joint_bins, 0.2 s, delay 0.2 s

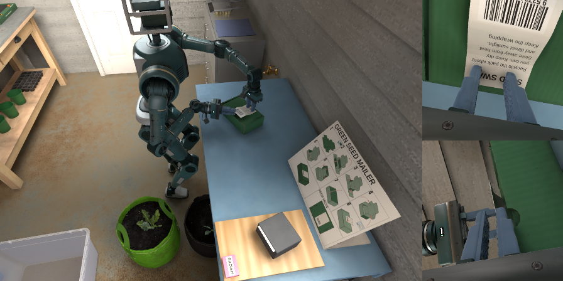R joints -11 21 -43 133 -69 -62 -23, 402 -149 89, 98 -18 -4, -3 3 -100, 11. L joints 86 -11 -86 53 82 -91 97, 500 -111 83, 2 1 -100, -53 85 0, 28. Torso joints 390. Base. Camera 273 -1117 975, 1 65 -76, 100 -1 0

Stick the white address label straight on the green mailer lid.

123 132 129 132 126 128 131 28 128 128 128 128 128 128 128 66 128 128 128 128
